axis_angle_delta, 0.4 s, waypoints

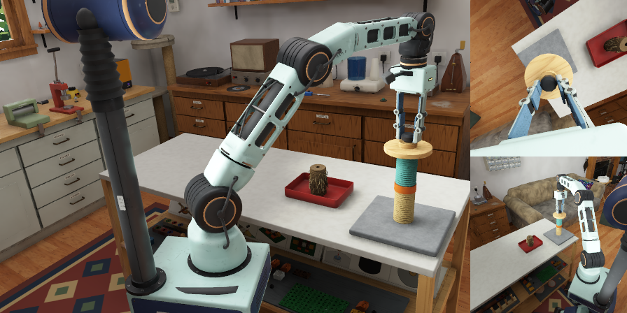R 429 -436 297, 0 0 -100, 58 81 0, 36. Base. Camera -746 -307 726, 88 28 -38, 26 -96 -9

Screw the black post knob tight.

position: 0.0 0.0 0.0; rotation: 0.01 -0.01 -1.00 0.4; gripper: 4.7
base: 0.0 0.0 0.0
